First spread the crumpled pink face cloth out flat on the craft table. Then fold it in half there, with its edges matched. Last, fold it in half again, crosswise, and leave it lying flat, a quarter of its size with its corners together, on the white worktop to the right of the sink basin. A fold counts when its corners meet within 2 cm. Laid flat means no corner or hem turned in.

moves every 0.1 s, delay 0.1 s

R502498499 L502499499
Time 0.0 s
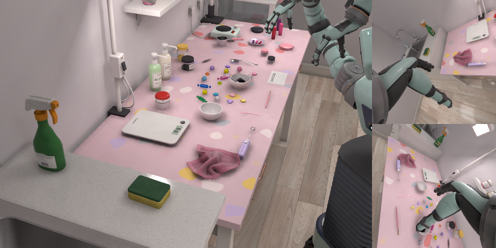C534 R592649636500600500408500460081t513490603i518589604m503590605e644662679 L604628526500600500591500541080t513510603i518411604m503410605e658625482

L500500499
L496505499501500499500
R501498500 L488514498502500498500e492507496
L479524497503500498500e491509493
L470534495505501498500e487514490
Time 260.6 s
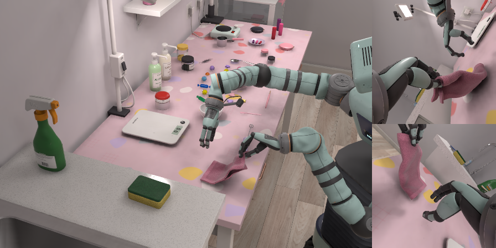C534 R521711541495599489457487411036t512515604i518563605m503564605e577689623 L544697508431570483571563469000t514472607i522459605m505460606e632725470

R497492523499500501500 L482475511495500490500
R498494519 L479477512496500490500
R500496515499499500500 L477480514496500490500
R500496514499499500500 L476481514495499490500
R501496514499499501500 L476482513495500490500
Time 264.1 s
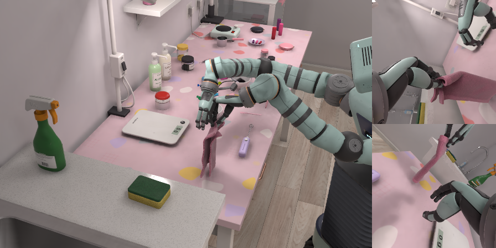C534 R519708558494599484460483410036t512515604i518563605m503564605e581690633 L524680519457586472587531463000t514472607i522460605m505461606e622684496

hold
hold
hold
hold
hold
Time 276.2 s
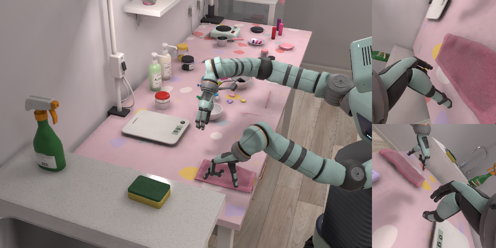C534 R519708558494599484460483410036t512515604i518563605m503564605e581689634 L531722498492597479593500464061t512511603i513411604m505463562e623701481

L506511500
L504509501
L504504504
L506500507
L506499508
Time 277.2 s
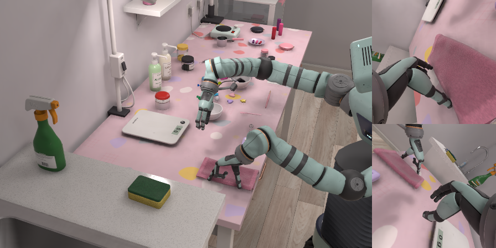C534 R519708558494599484460483410036t512515604i518563605m503564605e581689634 L534726503493598480593500464061t512511603i513411604m505463562e624707480

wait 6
L502498500
L502498501
L503498502
L503498502e499497500
L503498501
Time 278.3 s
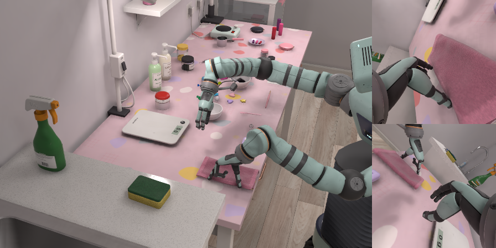C534 R519708558494599484460483410036t512515604i518563605m503564605e581689634 L534726504493598480593500464061t512511603i513411604m505463562e624707481

L503498501
L503498502
L503498502
L503498502
L503498502
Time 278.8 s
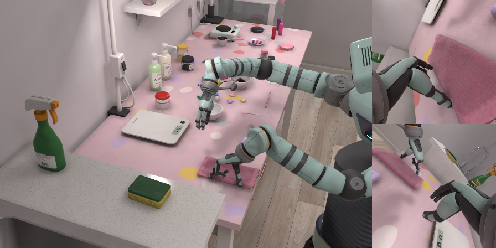C534 R519708558494599484460483410036t512515604i518563605m503564605e581689634 L534726505493598480593500464061t512511603i513411604m505463562e624706480

hold
L503498501
L503498502
L503499502
L503498502
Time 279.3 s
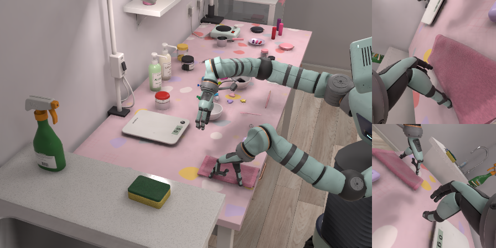C534 R519708558494599484460483410036t512515604i518563605m503564605e581689634 L535726506493598480593500464061t512511603i513411604m505463562e624707480

hold
L503498501
L503499502
hold
hold
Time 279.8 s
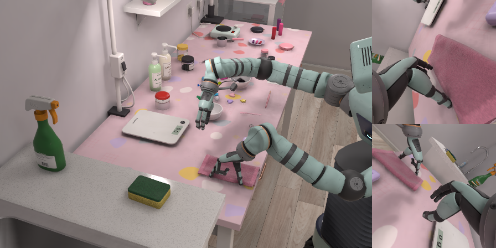C534 R519708558494599484460483410036t512515604i518563605m503564605e581689634 L535726507492598480593500464061t512511603i513411604m505463562e624707480

L502498499
hold
L502496499
L502489498
L502482498499500501500
L503480504497500501500
L506482511496500501500
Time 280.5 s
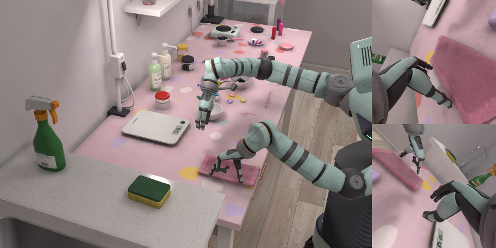C534 R519708558494599484460483410036t512515604i518563605m503564605e581689634 L535722507492598480593500464061t512511603i513411604m505463562e624705481

L509489517495500502500
L511499519495500502500
L509508515496500502500
L506513508
L503513503
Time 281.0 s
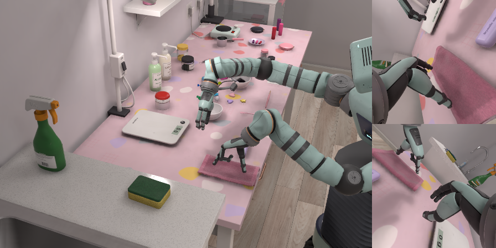C534 R519708558494599484460483410036t512515604i518563605m503564605e581689634 L538721515489595471593500464061t512511603i513411604m505463562e623706483

L501510500500501500500
L497505499499506501500
L493500498499511501500
L491498498499513501500
L490498498499514501500
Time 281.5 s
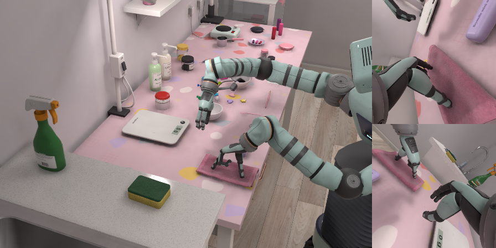C534 R519708558494599484460483410036t512515604i518563605m503564605e581689634 L536725515485595471589500454061t512511603i513411604m505463562e623707484

L490498498499515501500
L490499498498514502500
L490498499498514502500
L491498498499514501500
L492498498499513501500
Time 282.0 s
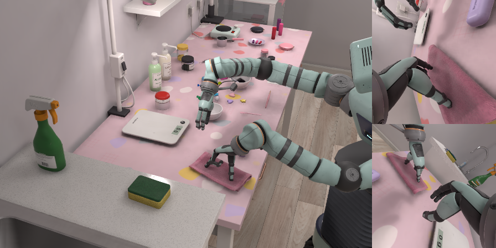C534 R519708558494599484460483410036t512515604i518563605m503564605e581689634 L529725515476593473574500433061t512511603i513411604m505463562e622703487

L494497498499511502500
L498486498499506501500
L502475499500500500500
L507475495503491500500
L510482490506483500500
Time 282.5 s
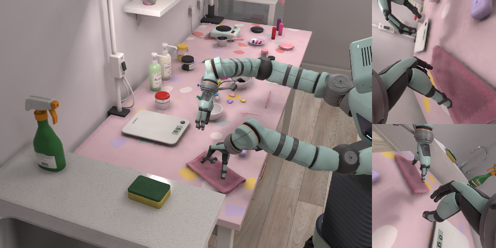C534 R519708558494599484460483410036t512515604i518563605m503564605e581689634 L525718514472593476565500424061t512511603i513411604m505463562e621693492

L510489487508478500500
L511493486509475500500
L511493486509474500500
L511493486509474499500
L510493486509474499500e502501490
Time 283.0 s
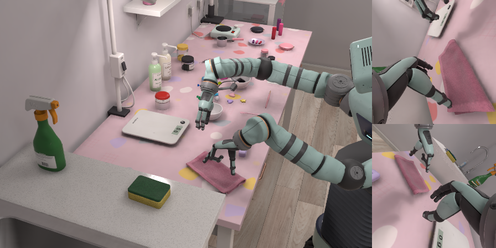C534 R519708558494599484460483410036t512515604i518563605m503564605e581689634 L530713507482597481592510461061t512511603i513411604m505463562e623700481

L510494486509474499500e502500492
L510494485509474499500
L510493486509475500500
L509494488508478500500
L508495490507481499500
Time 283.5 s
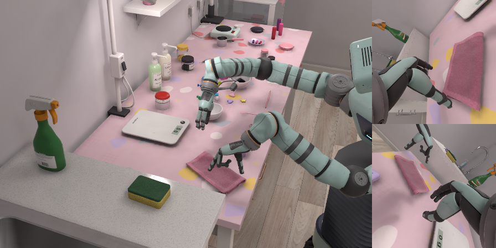C534 R519708558494599484460483410036t512515604i518563605m503564605e581689634 L534711500489599490599511506061t512511603i513411604m505463562e624701477

L507495491505485499500
L506495493503489500500
L504497496502494500500
L503498499501498500500
hold
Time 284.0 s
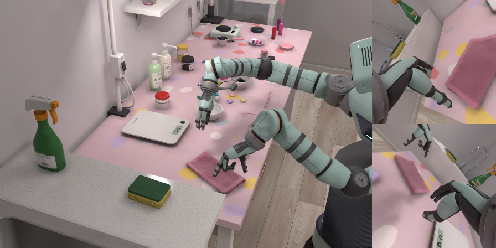C534 R519708558494599484460483410036t512515604i518563605m503564605e581689634 L537710496492600497594509532061t512511603i513411604m505463562e624700477

hold
hold
Li501500500m500500504
Li502500500m499497518
Li504500500m498478536
Li504499500m498457537
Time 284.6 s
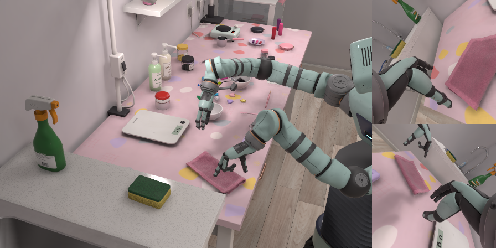C534 R519708558494599484460483410036t512515604i518563605m503564605e581689634 L537710496492600497594509532062t512511603i515413605m504459583e624700477

Lm499457522
Lm500471506
Lm500485500
Lm500491500
R501498498t500502500i500498500m500498500 L502499500t500498501i500503501m500504500
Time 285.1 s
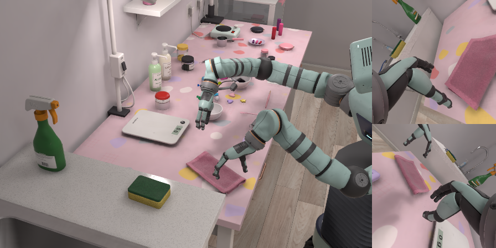C534 R519708558494599484460483410036t512515604i518563605m503564605e581689634 L537710496492600497594509532080t512511603i518411604m503414605e624700477

R499500491502502500500t501504500m500499500 L500500500502500500500t500492501i500508501m500512500
R497503483504504500500t500502500i500499500m500499500 L498502499504500499500t500489501i500511501
R495503479505504500500t500504500i500498500m500499500 L498503499504499499500t500488501i500512500m500512500
R495503478505504500500t500500501i500500501 L498502499504499499500i500511500m500512500
R496503479505504500500 L498502499504500499500t500495499i500511500m500512500
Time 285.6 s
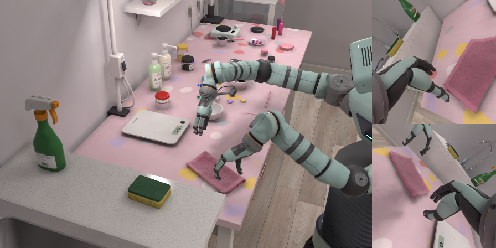C534 R516710549494599492454490412030t513519604i518561605m503562605e578689624 L535711496494600503594505534056t513497606i518426605m503430605e624700478

R496503480504504500500t500498500i500501500 L499502500504500499500t500497498i500511500m500505500
R496503479504504500500 L499503500504500499500t500493499i500504500m500505500
R495503479505504499500 L498503500504500499500t500490500i500505500
R495503479505504499500 L498502500505499499500t500499500i500502500m500501500
R496503479505504500500 L498502499505499499500t500496500i500507499m500503499
